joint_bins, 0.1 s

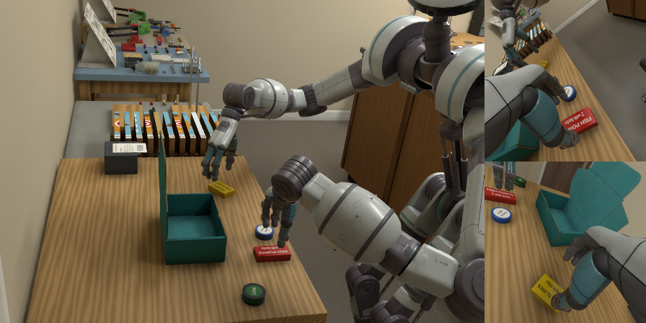R joints 40 51 -24 118 64 -67 -9, 609 -230 890, 0 4 -100, 69 73 3, 76, tips 22 10 153, 30 106 155, 5 106 154. L joints 48 45 -35 119 79 -80 -42, 528 124 886, 1 0 -100, 1 100 0, 71, tips 21 -12 153, 30 -103 155, 6 -104 155. Torso joints 491. Base. Camera 949 1169 1610, -25 -87 -43, -97 24 9

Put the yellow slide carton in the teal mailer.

122 126 129 130 112 129 145 164 128 128 128 128 128 128 128 128 128 128 128 128 128 128 128 128 153 128 128 128 128 128 128 128 128 128 128 128 128 128
